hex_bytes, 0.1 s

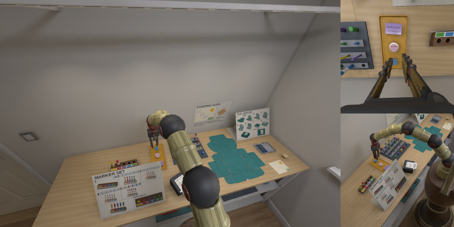R -134 863 692, -1 100 0, -97 -1 -26, 28. Base. Camera 1016, 0 60 80, 100 0 0

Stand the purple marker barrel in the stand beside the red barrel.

7D66CC80F800800800C92800800800
